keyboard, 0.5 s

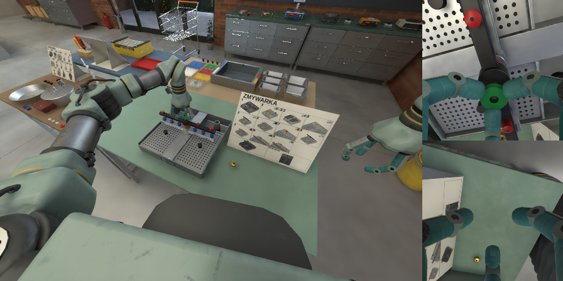R 450 368 225, 0 100 0, -66 0 -75, 48, tips 0 -32 147, 28 16 147, -28 16 147. L -135 480 539, 0 100 0, 19 0 98, 22, tips 0 20 131, 16 -8 131, -17 -10 131. Base. Camera 654, 0 78 63, 100 0 0

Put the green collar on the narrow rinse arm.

L> f1 x15 middle -1 0 1
